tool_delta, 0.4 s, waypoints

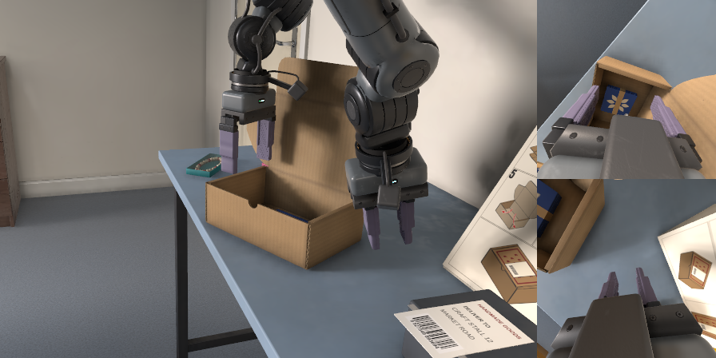R 184 298 637, 23 94 25, 97 -24 1, 34. L -24 265 855, 0 100 0, 56 0 83, 94. Base. Camera 382, 2 33 94, 100 -5 0

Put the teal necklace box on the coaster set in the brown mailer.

R500500500 L595511501500501437500 B500500500
